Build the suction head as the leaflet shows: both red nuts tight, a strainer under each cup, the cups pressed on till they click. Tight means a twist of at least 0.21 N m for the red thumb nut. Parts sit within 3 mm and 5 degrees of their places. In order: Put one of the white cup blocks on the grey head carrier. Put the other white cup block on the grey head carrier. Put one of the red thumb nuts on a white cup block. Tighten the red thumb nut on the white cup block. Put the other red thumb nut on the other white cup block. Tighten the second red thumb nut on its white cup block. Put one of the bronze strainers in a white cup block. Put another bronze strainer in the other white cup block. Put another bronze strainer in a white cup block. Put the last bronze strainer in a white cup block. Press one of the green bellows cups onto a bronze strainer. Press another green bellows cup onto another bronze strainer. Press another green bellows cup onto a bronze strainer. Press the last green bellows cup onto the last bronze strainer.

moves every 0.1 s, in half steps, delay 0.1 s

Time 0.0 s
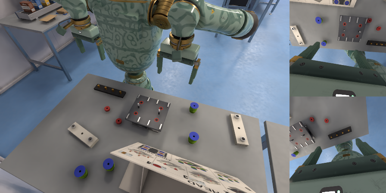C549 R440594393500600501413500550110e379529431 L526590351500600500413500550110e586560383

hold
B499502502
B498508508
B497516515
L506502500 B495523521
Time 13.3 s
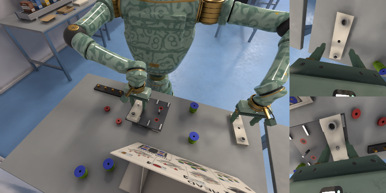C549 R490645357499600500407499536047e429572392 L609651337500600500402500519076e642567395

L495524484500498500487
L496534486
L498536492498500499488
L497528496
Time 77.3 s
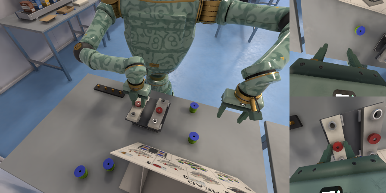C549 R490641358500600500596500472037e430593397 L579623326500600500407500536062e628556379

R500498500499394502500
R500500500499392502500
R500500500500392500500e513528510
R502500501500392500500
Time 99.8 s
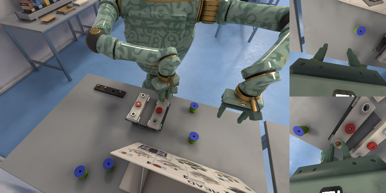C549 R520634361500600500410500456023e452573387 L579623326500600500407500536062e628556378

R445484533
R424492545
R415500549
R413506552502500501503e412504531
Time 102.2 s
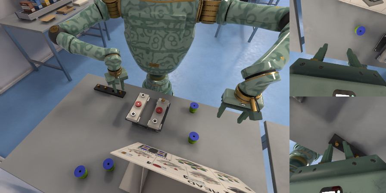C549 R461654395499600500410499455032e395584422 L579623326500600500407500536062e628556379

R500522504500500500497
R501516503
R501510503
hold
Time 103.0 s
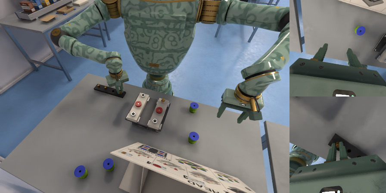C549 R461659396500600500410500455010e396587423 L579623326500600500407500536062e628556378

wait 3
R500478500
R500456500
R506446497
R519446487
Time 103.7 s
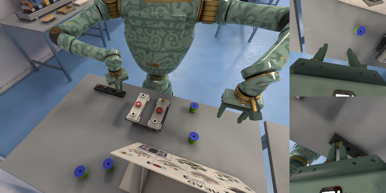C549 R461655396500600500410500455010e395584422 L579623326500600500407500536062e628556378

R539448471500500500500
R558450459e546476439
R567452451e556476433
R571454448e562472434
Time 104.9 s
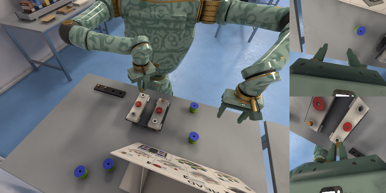C549 R495629371500600500410500455010e427568393 L579623326500600500407500536062e628556378

R499512502
R499508502
R499504502
R499502502
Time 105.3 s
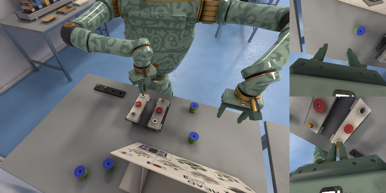C549 R496631370500600500410500455010e427569393 L579623326500600500407500536062e628556378

hold
R500500500
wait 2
R501500503
R499502506
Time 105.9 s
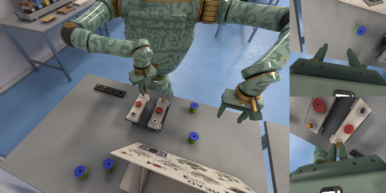C549 R496632370500600500410500455010e427570393 L579623326500600500407500536062e628556378

R498504508
R498506508
R497508505
R499510502
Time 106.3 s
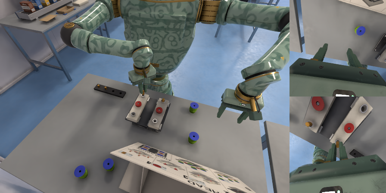C549 R495633371500600500410500455010e427570393 L579623326500600500407500536062e628556378

R500510500
R499510502
R499510502
R499510502
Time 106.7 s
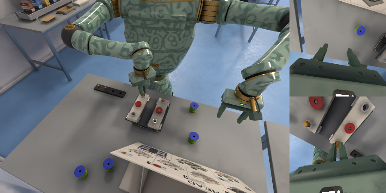C549 R495635371500600500410500456010e427572393 L579623326500600500407500536062e628556378

R502510501
R500510500
hold
hold
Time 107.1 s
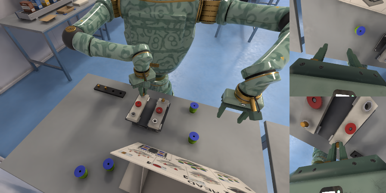C549 R495638371500600500410500455010e427574394 L579623326500600500407500536062e628556378

R499502502500500500513
hold
hold
R502498501
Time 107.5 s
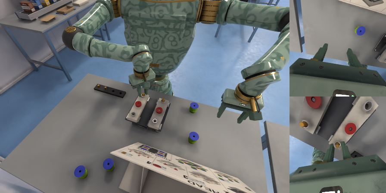C549 R495638371500600500410500455023e427574394 L579623326500600500407500536062e628556378

R502496501
R500480500
R496464503e495484502
R484464512e482482508
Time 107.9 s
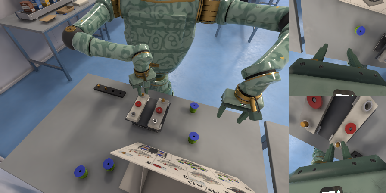C549 R495637371500600500410500455023e427573393 L579623326500600500407500536062e628556378

R469472522500500500503
R446484534
R426498546500500500504
R418510552
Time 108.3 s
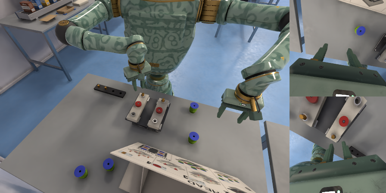C549 R488630376500600499410500455026e419569397 L579623326500600500407500536062e628556378

R419520553
R420528552
R421532550502500501504
R421536550e439528580
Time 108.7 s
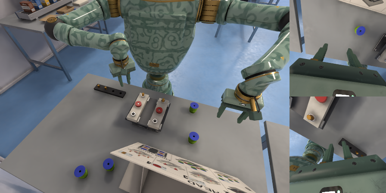C549 R470634387501600499411500455027e402571411 L579623326500600500407500536062e628556379

R421538550e444528588
R424536549e451520592
R424536549
R428538547
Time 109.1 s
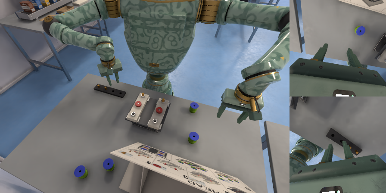C549 R453642398501600500410501455031e389577430 L579623326500600500407500536062e628556379

R436536540
R455532527
R475530516
R490522506
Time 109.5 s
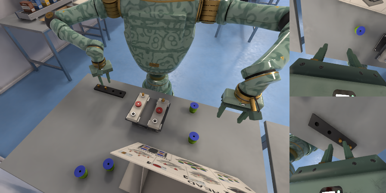C549 R439650406501600500411501455031e383578448 L579623327500600500407500536062e628556379

R498512499
R502506497
R501504498
hold
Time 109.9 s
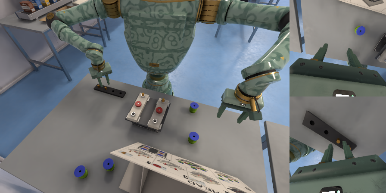C549 R438654406500600500411500455031e383579449 L579623326500600500407500536062e628556379

hold
hold
R499506497
R497514496499500502492
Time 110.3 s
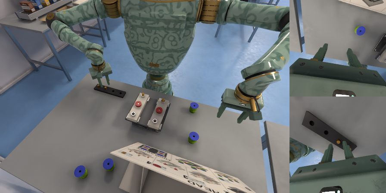C549 R438654406500600500410500455031e383579449 L579623326500600500407500536062e628556378

R499518497
R498520499
R498516499
R500508500
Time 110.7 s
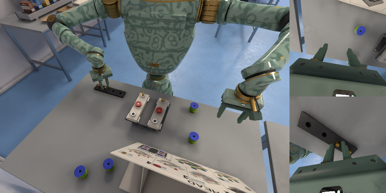C549 R438658405499600500410499455023e383581448 L579623326500600500407500536062e628556378

R502504501
R502502501500500500497
hold
R500498500500500500479
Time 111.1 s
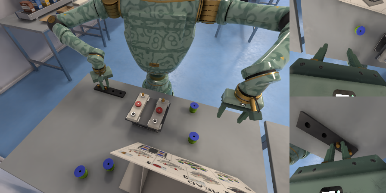C549 R438659405500600500411500455020e384582448 L579623326500600500407500536062e628556378

hold
hold
hold
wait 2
R499478502
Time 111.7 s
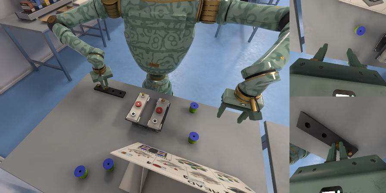C549 R438659405500600500411500455010e384582448 L579623326500600500407500536062e628556378

R500456500
R511454488
R523460472
R536464452
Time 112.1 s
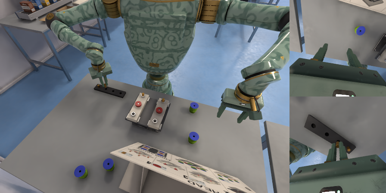C549 R439651403500600499410499455010e383579447 L579623327500600500407500536062e628556378

R548466435
R554470429
R556472426
R556472426
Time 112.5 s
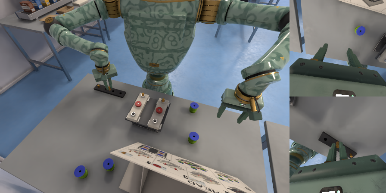C549 R450644389499600500410500455010e389578430 L579623326500600500407500536062e628556378

R556470426
R555470427
R555472427
R556472426
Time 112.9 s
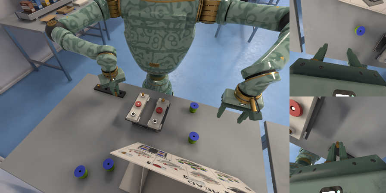C549 R462638372499600500410500455010e400575413 L579623326500600500407500536062e628556378

R555472427
R555470427
R554472429
R550474432
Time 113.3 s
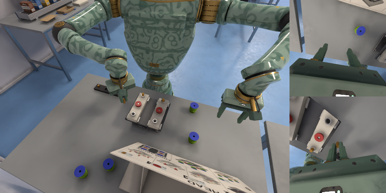C549 R475632356499600501410500455010e415572400 L579623326500600500407500536062e628556378

R546480439
R535490451
R522500469
R509508484
